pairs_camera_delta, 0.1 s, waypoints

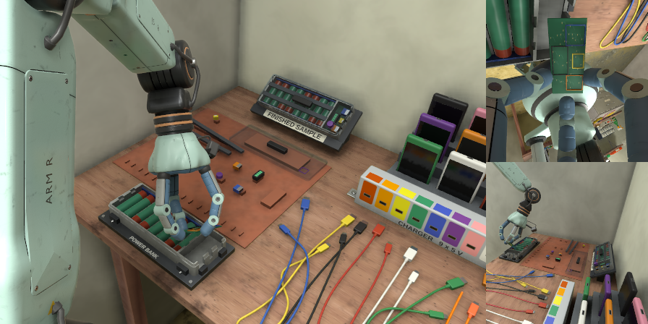R -86 104 694, 12 99 7, 46 1 -89, 32, tips 0 -25 147, 23 14 147, -17 10 145. Camera 608, 4 -78 -62

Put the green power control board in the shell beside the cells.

position x=+1 y=+0 z=+1 rotation rx=+0.4 ry=-0.4 rz=+0.2 grip=-15 thumb thumb_x=+0 thumb_y=+3 thumb_z=-1 index index_x=-4 index_y=-6 index_z=-2 middle middle_x=+0 middle_y=+0 middle_z=+0
